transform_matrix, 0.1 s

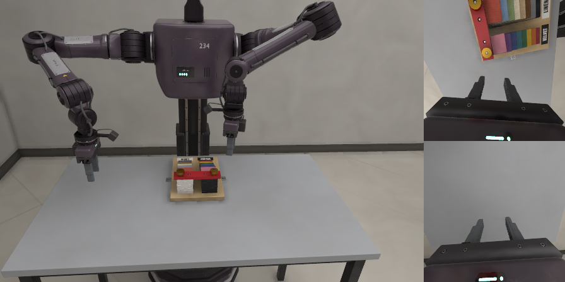R 347 -353 973, 0 0 -100, 100 -1 0, 49. L 304 120 1033, 0 0 -100, -96 29 0, 43. Base. Camera 1225 -48 1553, -88 9 -47, 9 100 3
right matrix: 0.009 1.000 -0.002 0.347 1.000 -0.009 0.001 -0.353 0.001 -0.002 -1.000 0.973; gripper: 0.049
left matrix: -0.291 -0.957 0.000 0.304 -0.957 0.291 0.000 0.120 0.000 -0.001 -1.000 1.033; gripper: 0.043
base: 0.000 0.000 0.000

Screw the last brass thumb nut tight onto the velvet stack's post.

right matrix: 0.009 1.000 -0.003 0.347 1.000 -0.009 0.000 -0.353 0.000 -0.003 -1.000 0.972
left matrix: -0.290 -0.957 -0.003 0.298 -0.957 0.290 0.004 0.165 -0.003 0.004 -1.000 1.033
